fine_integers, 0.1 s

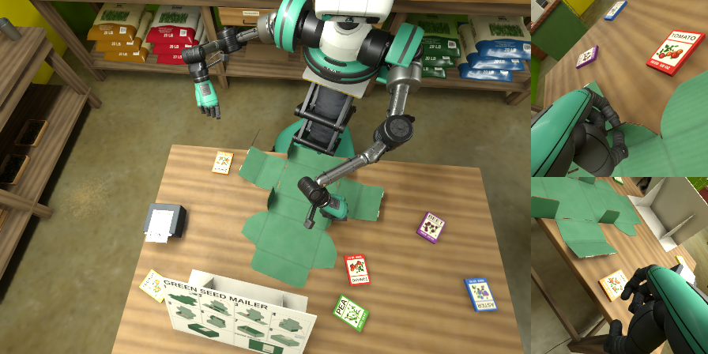R 466 -343 934, -1 -1 -100, 71 71 -1, 18, tips 17 24 106, 17 70 108, 6 43 74, -10 40 66, -21 39 60. L 628 227 833, 0 1 -100, 24 -97 -1, 0, tips 17 -42 106, 19 -55 108, 6 -45 63, -10 -43 56, -22 -42 51. Base. Camera 947 162 1778, -34 -22 -91, -46 89 -4
46594,-34260,93394,-12016,-28970,138,1787,1707,2384,10609,1702,7006,10767,607,4336,7443,-959,4015,6618,-2071,3869,5970,62809,22658,83342,-31116,-3804,-9,0,1701,-4152,10616,1901,-5517,10804,643,-4505,6308,-993,-4300,5575,-2187,-4185,5057,0,0,0

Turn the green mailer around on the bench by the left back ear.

46573,-34243,93387,-12015,-28968,135,1820,1633,2321,10607,1669,6951,10765,603,4337,7382,-964,4018,6586,-2126,3864,5967,62791,22561,83100,-31118,-3791,-14,0,2201,-5852,9415,2301,-3817,9604,646,-4468,6336,-1025,-4240,5600,-2117,-4106,5123,-6,2,-2
